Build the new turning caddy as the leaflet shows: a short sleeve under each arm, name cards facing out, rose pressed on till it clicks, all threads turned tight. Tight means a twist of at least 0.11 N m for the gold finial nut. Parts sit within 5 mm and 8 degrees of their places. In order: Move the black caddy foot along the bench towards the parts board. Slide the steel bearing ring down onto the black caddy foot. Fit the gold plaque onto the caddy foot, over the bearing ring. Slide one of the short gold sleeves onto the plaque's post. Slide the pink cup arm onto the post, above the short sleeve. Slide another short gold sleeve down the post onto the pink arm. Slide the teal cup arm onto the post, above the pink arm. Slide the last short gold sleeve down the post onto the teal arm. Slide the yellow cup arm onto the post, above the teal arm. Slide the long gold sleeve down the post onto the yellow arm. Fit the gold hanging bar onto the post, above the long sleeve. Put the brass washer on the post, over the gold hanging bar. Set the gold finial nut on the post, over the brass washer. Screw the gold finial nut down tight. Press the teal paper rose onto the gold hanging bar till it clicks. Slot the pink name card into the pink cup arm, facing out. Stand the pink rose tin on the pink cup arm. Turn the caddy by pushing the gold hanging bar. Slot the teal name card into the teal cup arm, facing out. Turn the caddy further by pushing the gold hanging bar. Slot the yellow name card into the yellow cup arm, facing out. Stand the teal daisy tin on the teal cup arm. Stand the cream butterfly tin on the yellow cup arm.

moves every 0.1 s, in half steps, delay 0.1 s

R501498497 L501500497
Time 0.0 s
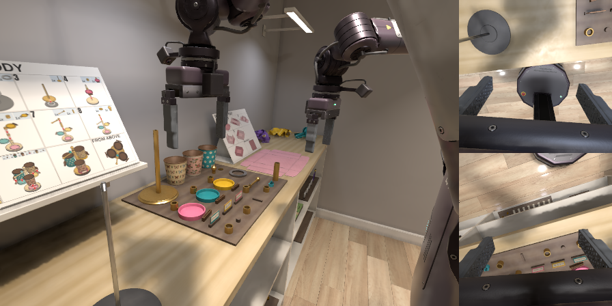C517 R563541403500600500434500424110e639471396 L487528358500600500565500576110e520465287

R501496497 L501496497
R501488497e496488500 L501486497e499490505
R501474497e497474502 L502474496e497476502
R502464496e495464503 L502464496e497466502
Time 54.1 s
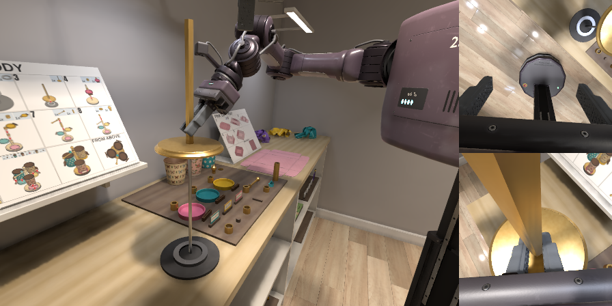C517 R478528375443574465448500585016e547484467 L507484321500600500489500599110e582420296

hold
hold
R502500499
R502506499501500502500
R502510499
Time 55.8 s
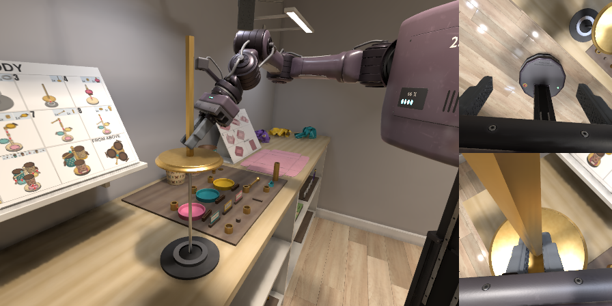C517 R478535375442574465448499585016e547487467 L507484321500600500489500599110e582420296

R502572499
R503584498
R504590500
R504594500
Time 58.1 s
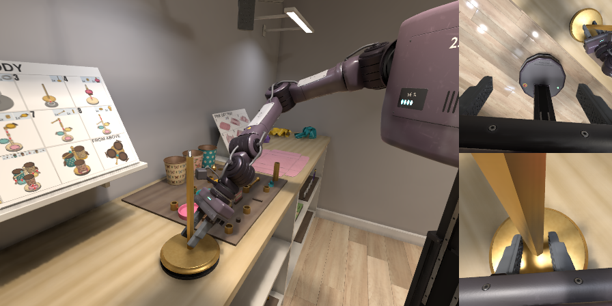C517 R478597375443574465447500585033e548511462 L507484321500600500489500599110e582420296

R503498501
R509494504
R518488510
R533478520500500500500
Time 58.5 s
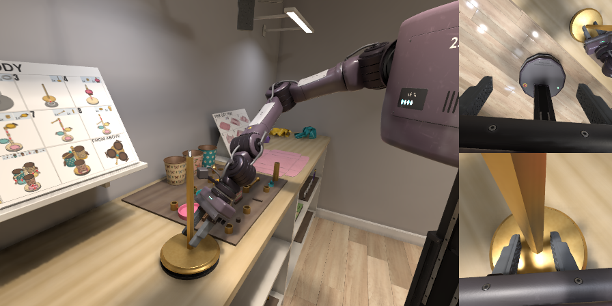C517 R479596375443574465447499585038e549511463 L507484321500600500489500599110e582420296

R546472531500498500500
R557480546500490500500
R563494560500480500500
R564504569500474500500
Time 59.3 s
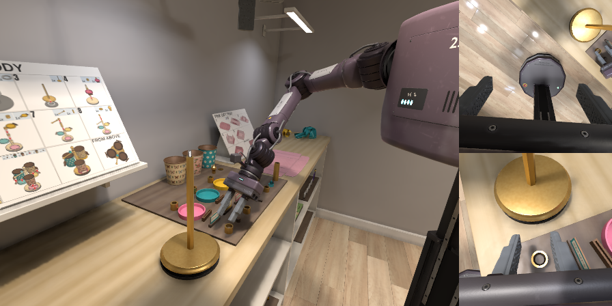C517 R501594398452574453430500571038e570501484 L507484321500600500489500599110e581420296

R520504518500492500500
R510500508500496500500
hold
R502498499
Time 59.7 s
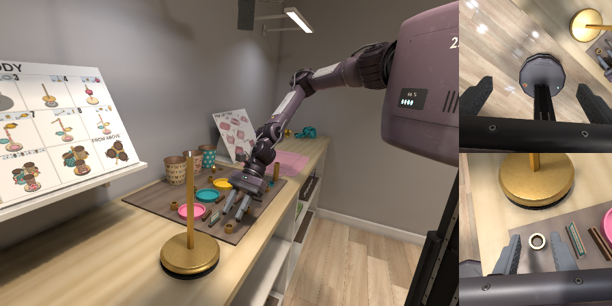C517 R506595403456574449424500565038e575498486 L507484321500600500489500599110e581420296

hold
R501500497
R500508496
R498520492
R494534490
R493540488
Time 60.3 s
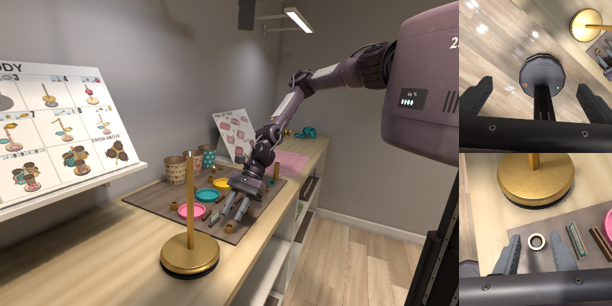C517 R505597402456574450424500565038e573500485 L507484321500600500489500599110e581420296

R494534490
R498524492e478512485
R501512497
hold
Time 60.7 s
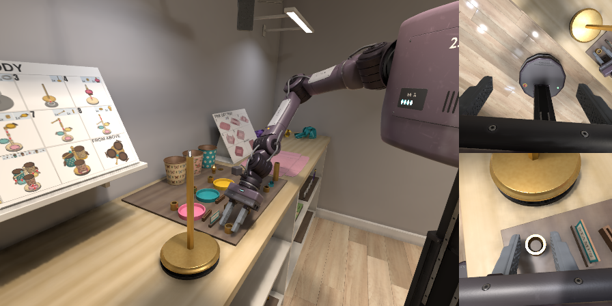C517 R504605400456574449424500565038e568504482 L507484321500600500489500599110e581420297

hold
hold
R502498496500500500462
hold
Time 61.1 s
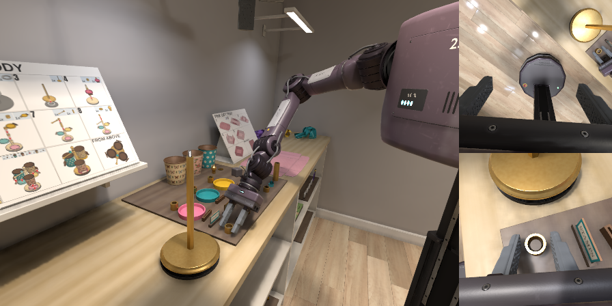C517 R504606401456574449424500565038e568504482 L507484321500600500489500599110e582420297

R502498499
hold
hold
hold
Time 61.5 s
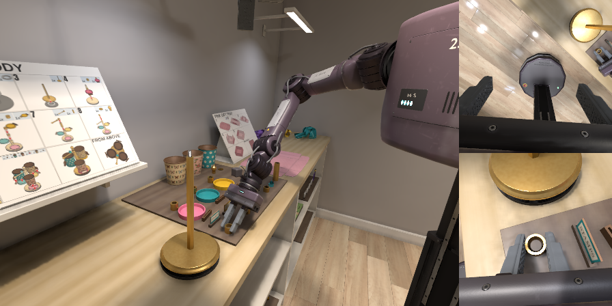C517 R503606400456574449424500565025e568504482 L507484321500600500489500599110e582420297

R502496499
R502488499
R501474497
R501454497
R502432496
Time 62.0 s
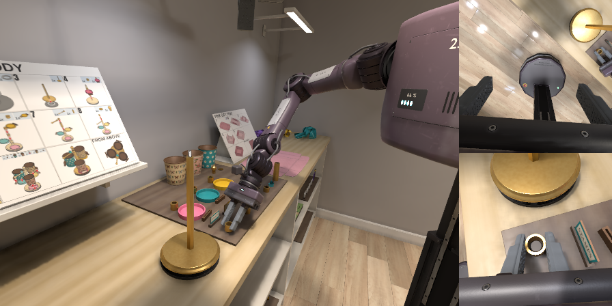C517 R503603401456574449424500566024e569503483 L507484321500600500489500599110e582420297

R500412496
R496400493
R494398490
R489398485
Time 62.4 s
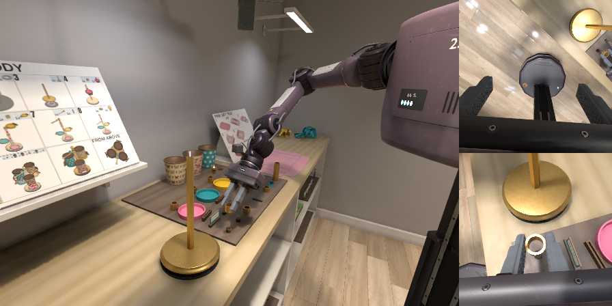C517 R503585400456574449424500566024e575496487 L507484321500600500489500599110e582420297

R484398481
R480398477
R477402472
R474404467e461476486
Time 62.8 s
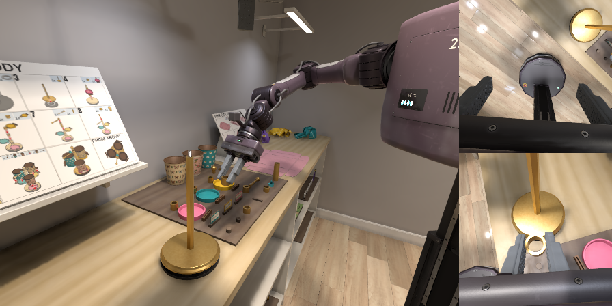C517 R499562396456574449424500566024e576491488 L507484321500600500489500599110e581420297

R466408462e450476478
R462412459
R465426460
R470440464
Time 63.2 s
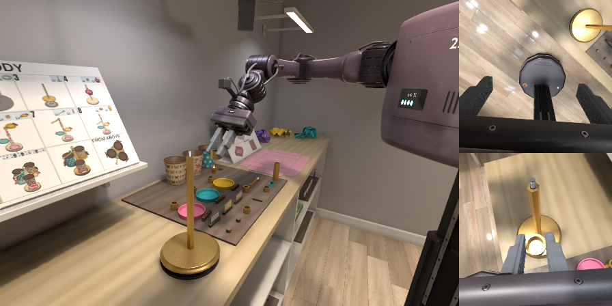C517 R492542389456574449424500565024e567486484 L507484321500600500489500599110e581420297

R478460474
R488476484
R498488492
hold
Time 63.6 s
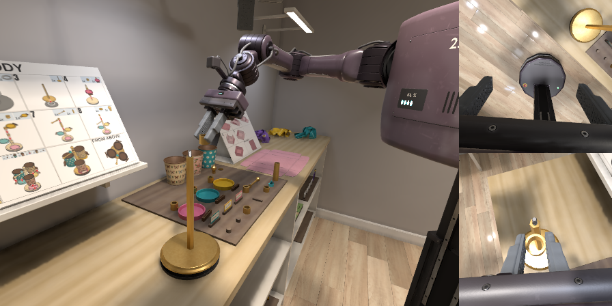C517 R486533383456574450424500565024e560484479 L507484321500600500489500599110e582420297

hold
hold
hold
R494500490
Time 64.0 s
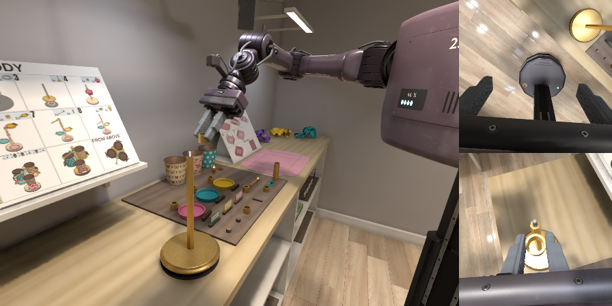C517 R486532383456574449424500565024e560484479 L507484321500600500489500599110e582420297

R485500479
R476502468
R472504461
R480512470
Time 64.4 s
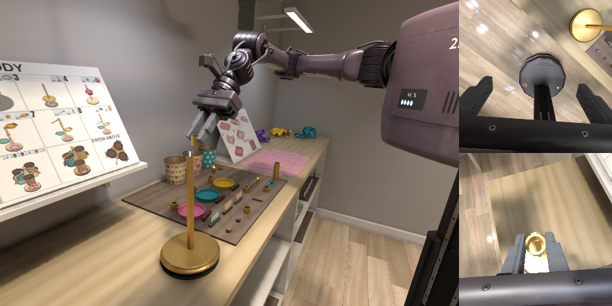C517 R481533378456574449424500565024e555484475 L507484321500600500489500599110e582420297

R491522484
R499526494
R503524498
R504524500
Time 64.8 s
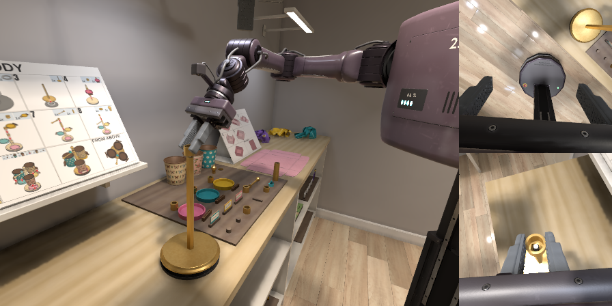C517 R479538375456574450424500565024e551485472 L507484321500600500489500599110e582420297

R502528499
R502544499
R503562498
R503578498e495526491
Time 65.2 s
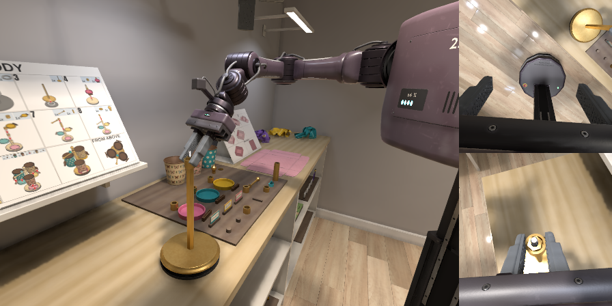C517 R479545375456574450424500565024e551488472 L507484321500600500489500599110e582420297

R503590498e494530490
R502594499e493534488
R503596498e491536484
R503594498
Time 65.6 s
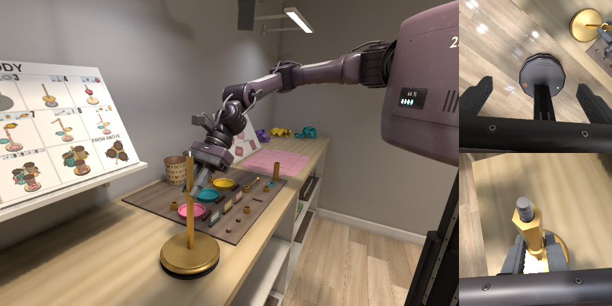C517 R479567375456574449424500565024e551495470 L507484321500600500489500599110e581420296

R504594500
R503592501
R502586499
R503570498
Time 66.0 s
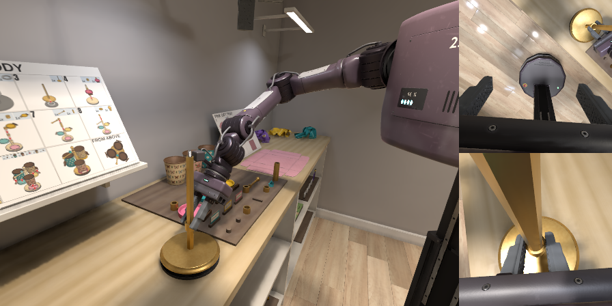C517 R479589375456574449424500565024e549503467 L507484321500600500489500599110e582420296

R503550498
R504534500
R504522500
R502510499
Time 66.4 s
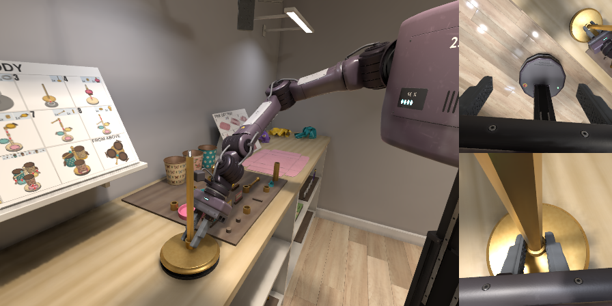C517 R479600375456574449424500565024e549509463 L507484321500600500489500599110e582420296

hold
hold
hold
R502498499500500500500
hold
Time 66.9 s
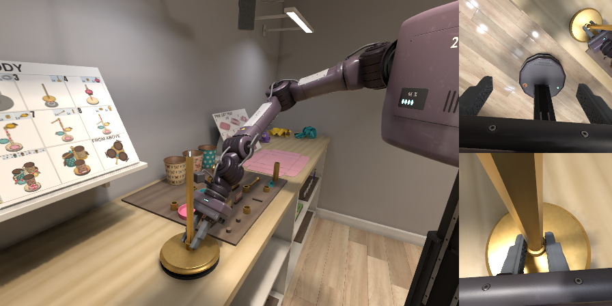C517 R479600375456574449424500565024e548510463 L507484321500600500489500599110e581420296

hold
hold
R502498499500500500514
hold
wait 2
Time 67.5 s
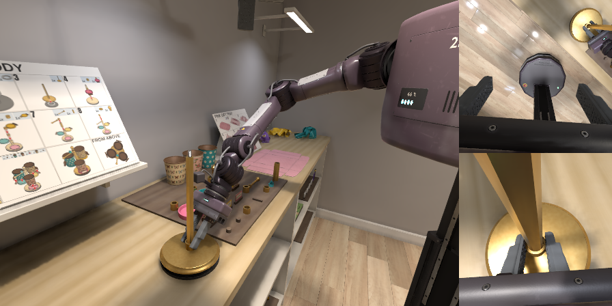C517 R479600375456574449424500565024e549510463 L507484321500600500489500599110e582420296

hold
hold
R505498501
R511494507502500499500
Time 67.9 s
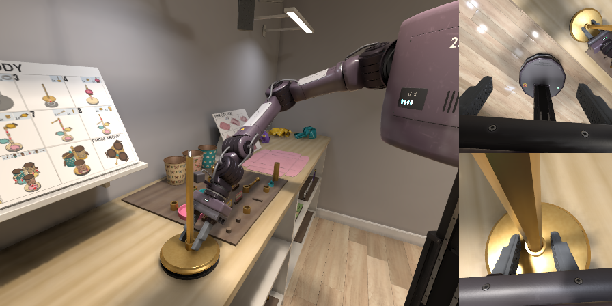C517 R479600375456574449424500565038e549510463 L507484321500600500489500599110e582420296

R519486521
R524474537503502501500
R520472553501508502500
R499478566500518500500
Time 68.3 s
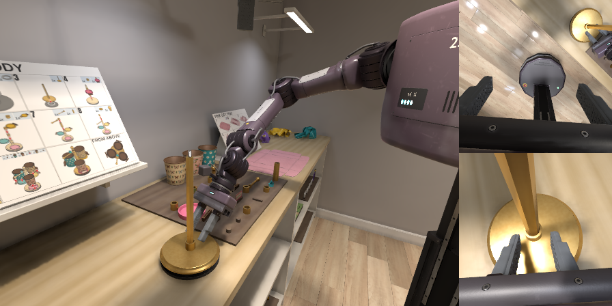C517 R483596381455575451425499566038e552507468 L507484321500600500489500599110e582420296

R477490576499526498500
R461496583500532500500
R452498588500536500500
R450500589500538500500
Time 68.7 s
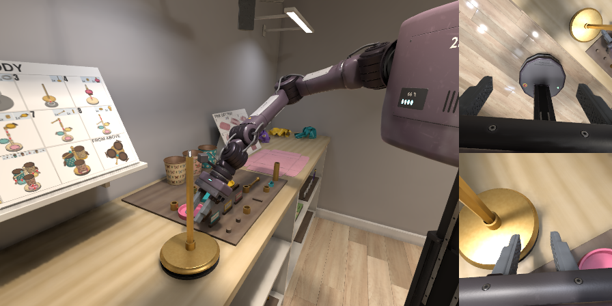C517 R476594399446574461441500581038e558505475 L507484321500600500489500599110e581420296

R453500590501538502500
R454498592501536502500
R457498588500534500500e496498498
R462498578500532500500e493498495
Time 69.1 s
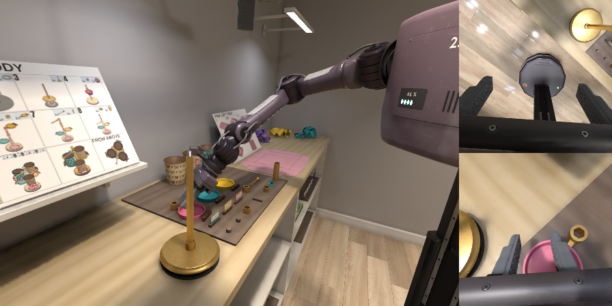C517 R465595420437574477466500594038e561504477 L507484321500600500489500599110e582420296

R468498560500526500500e491500493
R479496540501516502500
R490496522501510502500
hold
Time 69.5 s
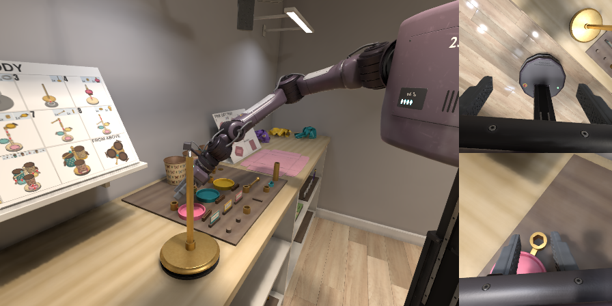C517 R459595432434574488483500598038e560504476 L507484321500600500489500599110e581420296

hold
hold
hold
R498508497
R494518494
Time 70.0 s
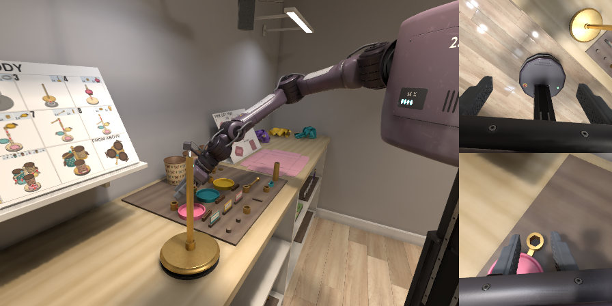C517 R458595432434574489484500599038e560504476 L507484321500600500489500599110e582420296

R491530493502498499500
R490538494
R493534495
R498524497
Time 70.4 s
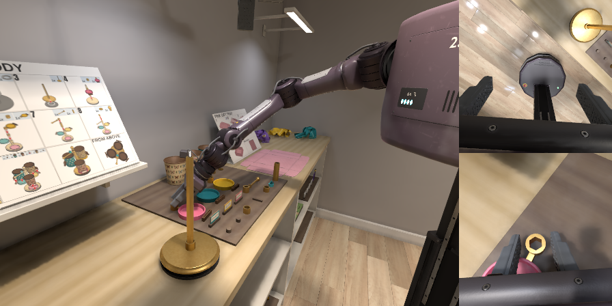C517 R456602432434575489483500599038e557508473 L507484321500600500489500599110e581420296

R501510497
hold
hold
R502498499
R502498499500500500462
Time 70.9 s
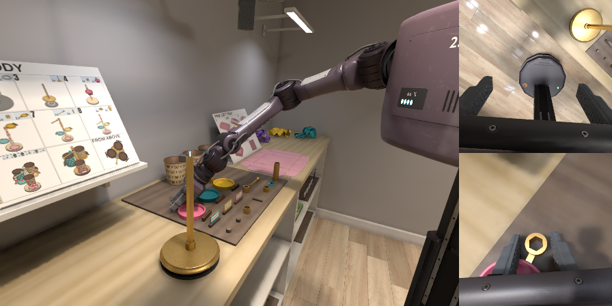C517 R455605431434575489483500599038e556510471 L507484321500600500489500599110e582420296

hold
hold
hold
hold
hold
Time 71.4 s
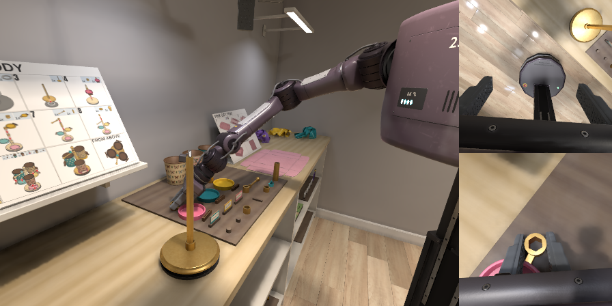C517 R455605431434575489483500599026e556510471 L507484321500600500489500599110e582420296

R502496499
R502486499
R503472498
R504450495500498500500
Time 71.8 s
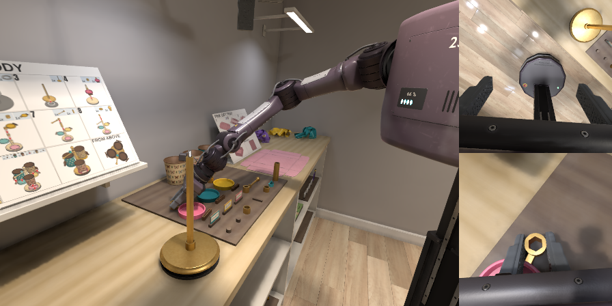C517 R455603431434575489483500599026e556509471 L507484321500600500489500599110e582420296

R506430490500494500500
R510424478500482500500
R516430465500472500500
R520436458500466500500
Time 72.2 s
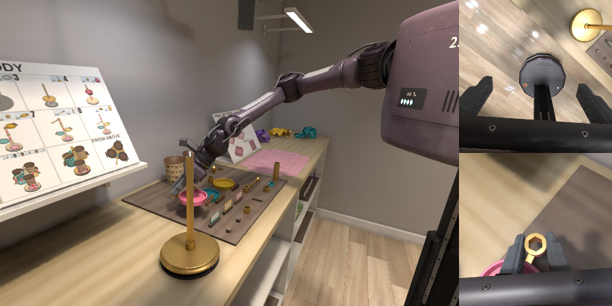C517 R457589428435574483474499596026e559503476 L507484321500600500489500599110e582420296

R520442456500464500500
R522444455500464500500
R522444455499464498500
R523444456499464498500
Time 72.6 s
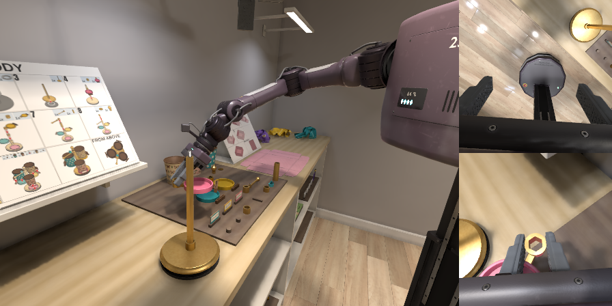C517 R461577418443574466448499586026e562498479 L507484321500600500489500599110e582420296

R523442456500462500500
R525442455500462500500
R525444455500464500500e487478494
R523444456500464500500e482476490
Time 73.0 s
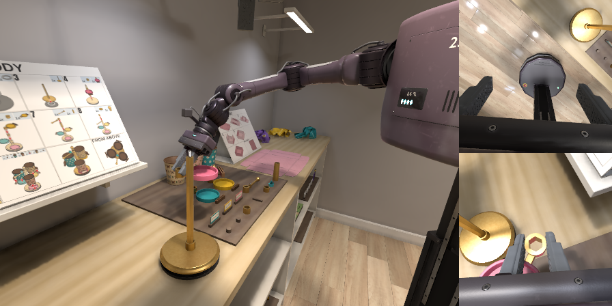C517 R466564409455574451426499567026e562494480 L507484321500600500489500599110e582420296

R523444456499462498500
R526444457499464498500
R526444457500464500500
R526444457500462500500
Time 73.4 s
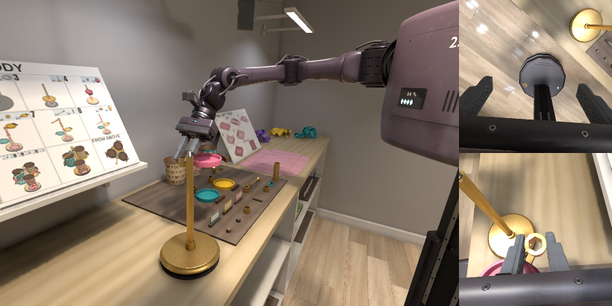C517 R470554401468574441412500547026e558489478 L507484321500600500489500599110e581420296

R527444459500464500500
R525442460500464500500
R525444460500464500500
R523450464500468500500
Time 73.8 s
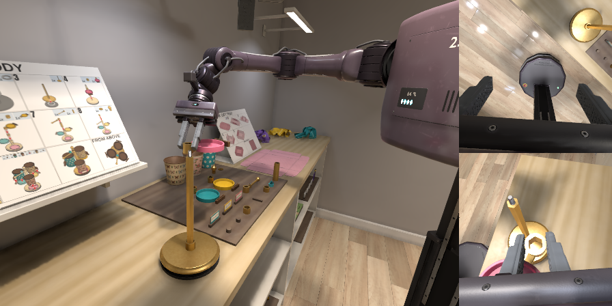C517 R476540391488574434401499517026e553484474 L507484321500600500489500599110e582420296

R520460470502474499500
R516472479502482499500
R511482487500488500500
R508490493
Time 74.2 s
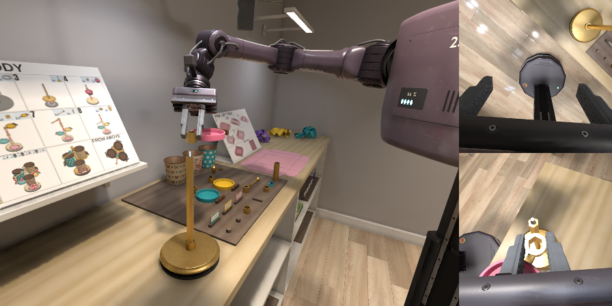C517 R479532385500575433400500499026e548479468 L507484321500600500489500599110e582420296

hold
hold
hold
hold
R503500489
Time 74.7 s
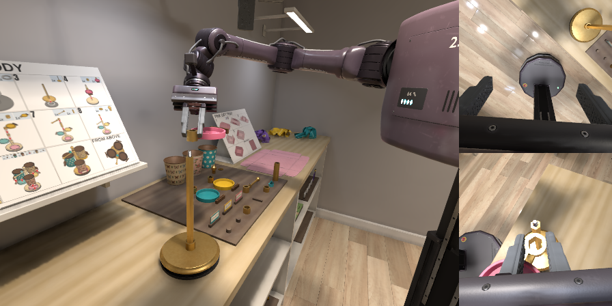C517 R480531385501574433400500498026e548478467 L507484321500600500489500599110e582420296

R502500480502498499500
R503500466
R504500456503498501500
R505504458504498500500
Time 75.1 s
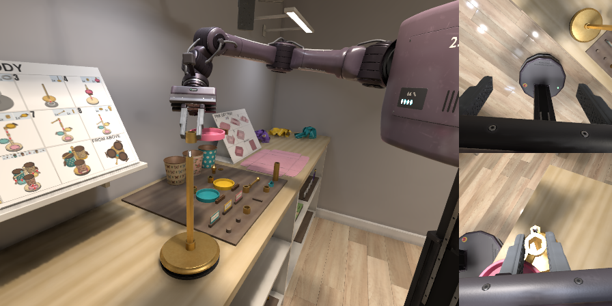C517 R480532381502575433400500497026e546478465 L507484321500600500489500599110e582420296

R506508466
R505518481
R503526494501500502500
R503524501
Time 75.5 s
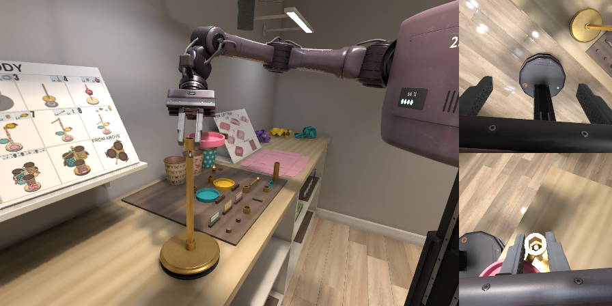C517 R480534374503576435400500496026e543479461 L507484321500600500489500599110e582420296

R503518501
R503512498
R503508498
hold
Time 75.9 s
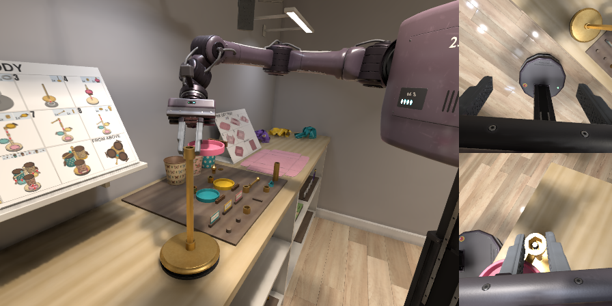C517 R480539374502576435400500496026e543481461 L507484321500600500489500599110e582420296

hold
hold
R503508498
R503520498
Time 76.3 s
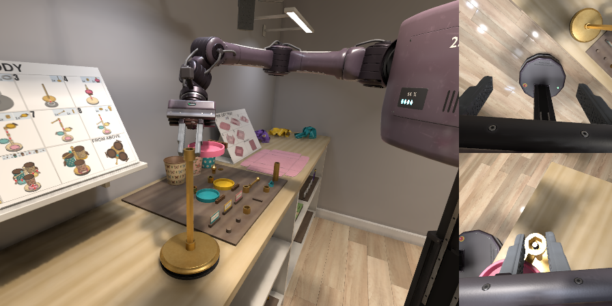C517 R480540374502576435400500496026e543481461 L507484321500600500489500599110e582420296

R503540498
R502558499
R502574499
R503584498
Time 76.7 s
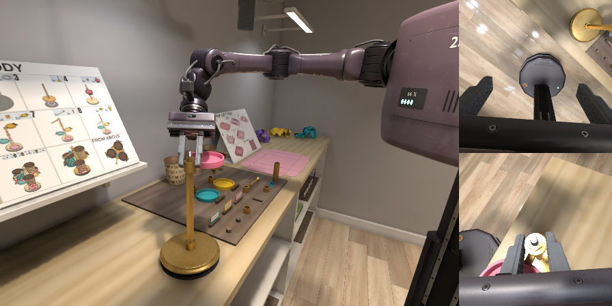C517 R480549374503576435400500496026e542485461 L507484321500600500489500599110e582420296

R503588498
R502586499
R503586498
R503586498
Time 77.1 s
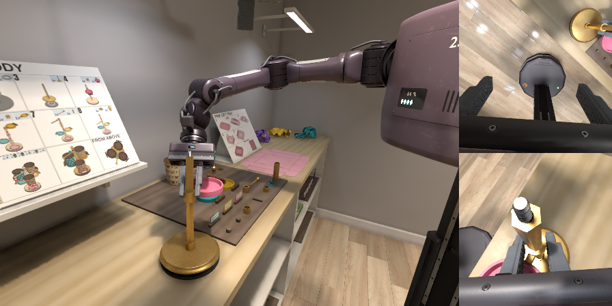C517 R480568374503576435400500496026e541493459 L507484321500600500489500599110e582420296

R503580498
R503574498
R502558499
R502542499
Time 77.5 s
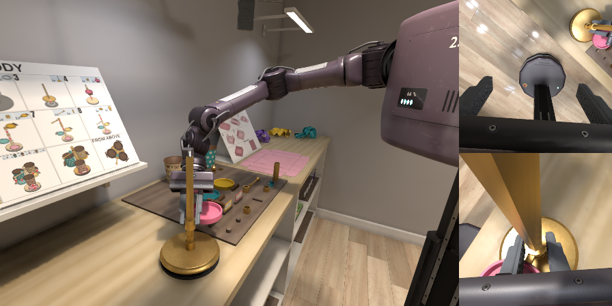C517 R480587374503576435400500496026e540501454 L507484321500600500489500599110e582420296

R503528498
R504518500
R504508500
hold
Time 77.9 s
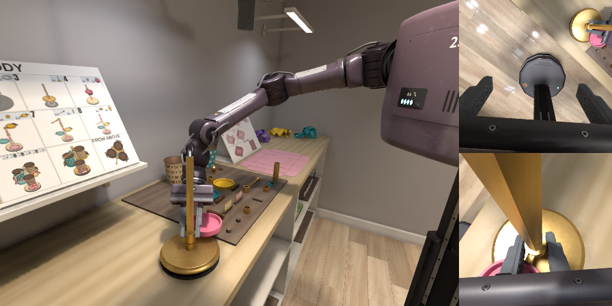C517 R480594374502576435400500496026e539505452 L507484321500600500489500599110e582420296

hold
R502500499500500500512
hold
hold
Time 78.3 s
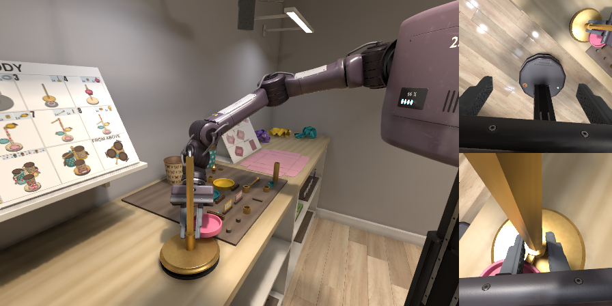C517 R480595374502576435400500496026e539505452 L507484321500600500489500599110e582420296

hold
hold
hold
R504492502
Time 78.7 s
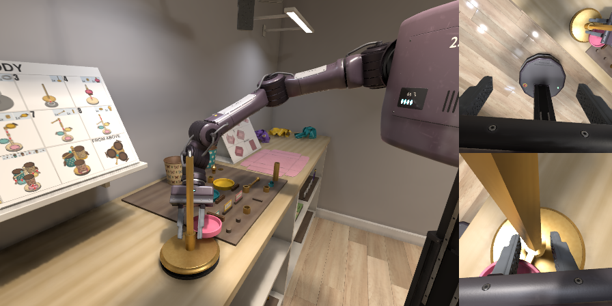C517 R480595374503576435400500496038e539505451 L507484321500600500489500599110e582420296

R503486510
R502476524
R502464543
R509458559500502500500
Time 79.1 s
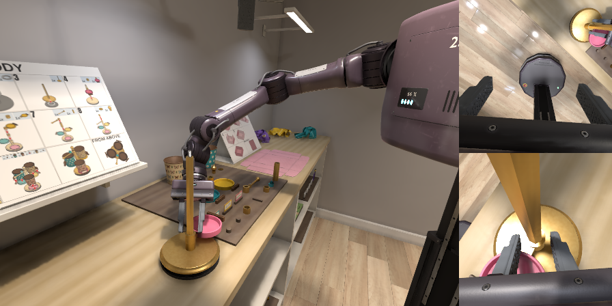C517 R480591378502576435400500496038e540503454 L507484321500600500489500599110e582420296

R521456576500504500500
R537468583499504498500
R550484582499506498500
R562502577500510500500
